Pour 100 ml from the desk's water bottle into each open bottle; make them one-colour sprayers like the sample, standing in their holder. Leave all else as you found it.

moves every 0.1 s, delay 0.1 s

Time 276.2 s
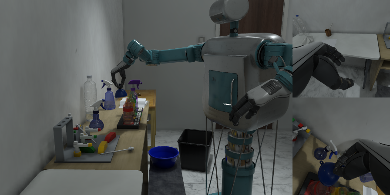C513 R459559594508599510405505530001t516537624i521551624m504555626e510525647 L569556428469585543582500558050t515486625i524421625m506421626e671517446

R469527553502505497500
R474533554501506499500
R478536555501506500500t498509497i500497499
R482536555500507500500
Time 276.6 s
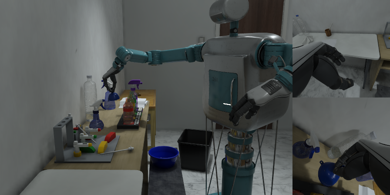C513 R447572616512599511408507538001t516537624i521552624m504555626e514527655 L568556428469585543582500558050t515486625i524421625m506421626e671517446

R485536556499508501500
R487534558498509503500
R489532560497509504500
R492529561497509505500
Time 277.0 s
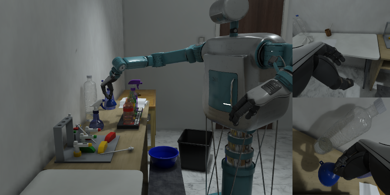C513 R440586640511599507413506549001t516537624i521551624m504555626e520531663 L568556428469585543582500558050t515486625i524421625m506421626e671517446

R495528561497510506500
R498525560497510506500
R500521557497509506500
R501514544498507506500
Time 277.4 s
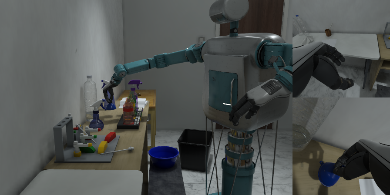C513 R438597665504600501420503560001t516537624i521551624m504555626e525532669 L568556428469585543582500558050t515486625i524421625m506421626e671517446

R501509529499504504500
R501504514500502502500i500499499m501493496
hold
R500500500
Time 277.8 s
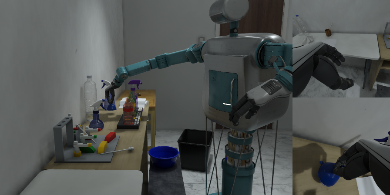C513 R438599673500600500422500563001t516537624i521552624m504555625e527532671 L568556428469585543582500558050t515486625i524421625m506421626e671517446

hold
hold
R500506499501500500500
R500512499502500500500
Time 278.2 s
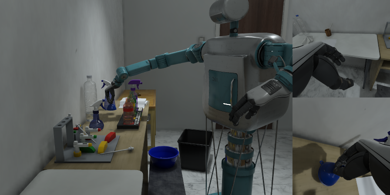C513 R438600673500600501422500563001t516537624i521552624m504556625e527532671 L569556428469585543582500558050t515486625i524421625m506421626e671517446

R499516499502500500500
R499515499502500501500
R500511499
R500508500t498506498i500499500m500494498
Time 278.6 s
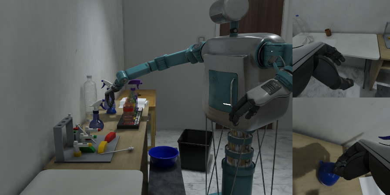C513 R438606673499600503422497563001t516537624i521552624m504556625e526535669 L568556428469585543582500558050t515486625i524421625m506421626e671517446

Rt499502499m500498499
Rt500499500i500501500m500501500
Rt500499500
Rt500498500i500503500m500502500
